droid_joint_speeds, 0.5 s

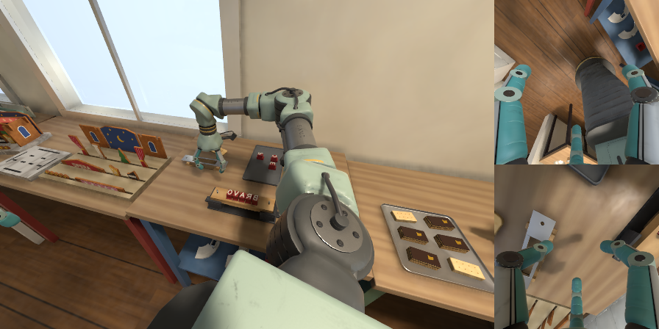R joints 104 73 -111 87 -116 99 60, 452 -524 81, -1 0 -100, -22 98 0, 82, tips 0 -49 147, 42 25 147, -42 25 147. L joints 119 16 -90 90 -104 121 -55, 452 29 318, 0 0 -100, 0 -100 0, 142, tips 0 82 147, 71 -41 147, -71 -41 147. Torso joints 349. Base. Head -62 39. Camera 65 -78 554, 36 -68 -64, -89 -47 0

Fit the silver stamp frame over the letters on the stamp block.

[-0.24, -0.46, 0.05, -1.03, 0.24, -0.05, -0.58, 0.42, 0.000, 0.000, 0.000, 0.000, 0.000, 0.000, 0.000, 0.000, 0.000, 0.00, 0.00, 0.00, 0.01, 0.00, 0.00, 0.01, 0.00, 0.000, 0.000, 0.000, 0.000, 0.000, 0.000, 0.000, 0.000, 0.000, 0.000, 0.000, 0.000, 0.000, 0.00, 0.00]
